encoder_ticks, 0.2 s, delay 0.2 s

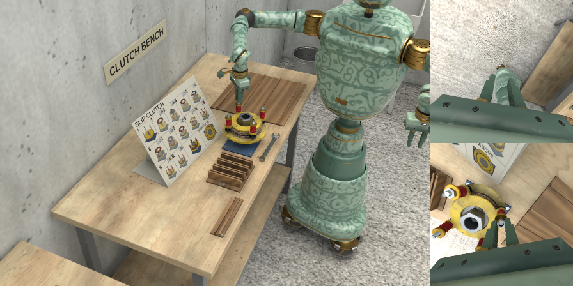R joints 101 58 -103 97 -118 99 -141, 477 -337 168, 0 0 -100, -51 -86 0, 16. L joints 86 80 -76 118 132 -118 -77, 371 390 216, 0 0 -100, 42 -91 0, 27. Torso joints 407. Base. Camera 1834 630 1273, -60 -49 -63, -63 78 -1
3196,2709,873,3152,711,3170,443,16,3023,2961,1185,3393,3545,706,1170,27,407,0,0,2048

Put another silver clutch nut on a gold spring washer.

3191,2703,871,3146,710,3169,443,0,3023,2960,1185,3394,3545,706,1170,27,407,0,0,2048
